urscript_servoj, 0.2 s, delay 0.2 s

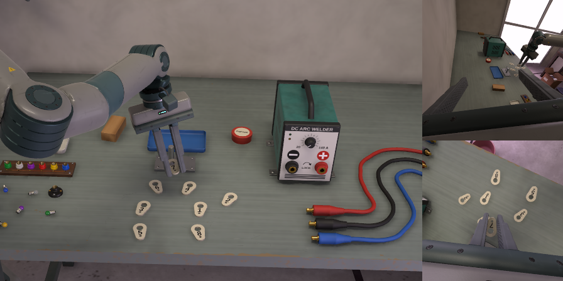R joints -6 71 -6 108 -126 86 -39, 429 -629 93, 5 -24 -97, -85 49 -17, 21. L joints 18 0 -14 132 -127 90 -2, 508 -62 313, 32 -87 -37, -82 -45 34, 128. Torso joints 801. Camera -372 -1409 964, 62 53 -58, 66 -75 3
servoj([-0.1083, 1.2436, -0.1103, 1.8783, -2.1998, 1.4955, -0.6806]) # right
rq_move(213) # right
servoj([0.3069, -0.0068, -0.2398, 2.2998, -2.2166, 1.5721, -0.0333]) # left
rq_move(0) # left
set_torso([0.801])

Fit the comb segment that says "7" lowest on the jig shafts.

servoj([0.1273, 1.2072, -0.3495, 1.9014, -2.2994, 1.4511, -1.2186]) # right
rq_move(224) # right
